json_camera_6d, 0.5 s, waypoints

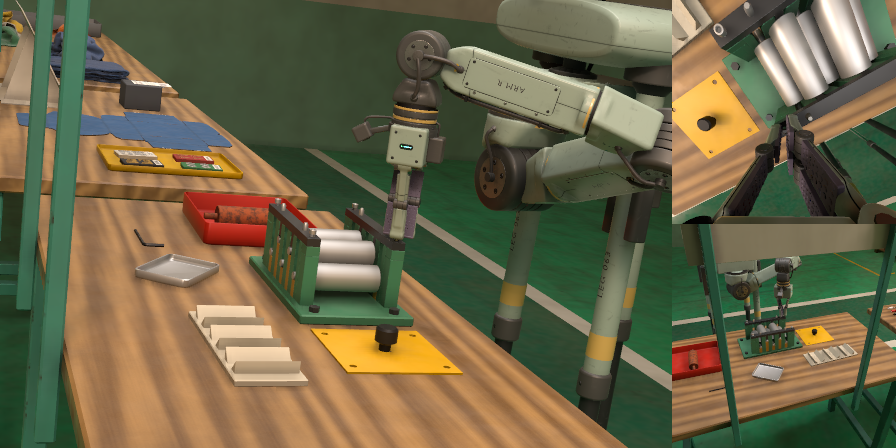R 90 3 1607, -13 97 21, 22 -18 96, 6. Base. Camera 474, 13 -97 -22
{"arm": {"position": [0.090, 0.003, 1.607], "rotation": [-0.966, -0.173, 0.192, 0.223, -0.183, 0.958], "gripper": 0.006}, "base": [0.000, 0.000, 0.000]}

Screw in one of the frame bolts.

{"arm": {"position": [0.090, 0.004, 1.608], "rotation": [-0.182, -0.232, 0.955, 0.975, 0.085, 0.206], "gripper": 0.007}, "base": [0.000, 0.000, 0.000]}
